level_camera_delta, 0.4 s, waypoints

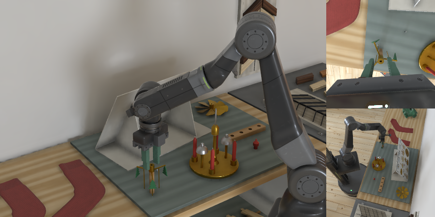R -42 863 1387, 0 100 0, 65 0 76, 36. Camera 1806, 0 44 90, 100 1 0

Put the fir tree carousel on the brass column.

R500511500
